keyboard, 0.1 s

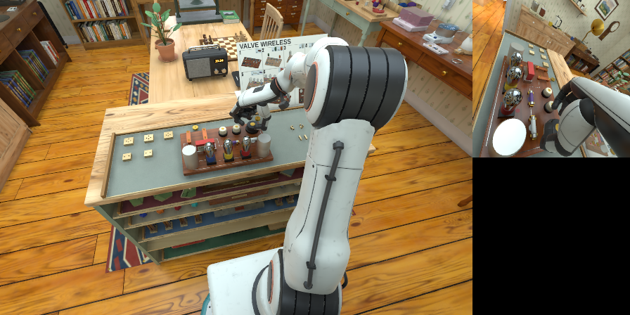R 51 595 642, -4 100 -1, -93 -4 36, 20, tips 24 37 155, 24 95 156, 9 62 105, -14 57 93, -30 56 84. Base. Camera 673, 0 77 63, 100 0 0

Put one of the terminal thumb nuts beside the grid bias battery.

> d24 r1 w1 e3 x1
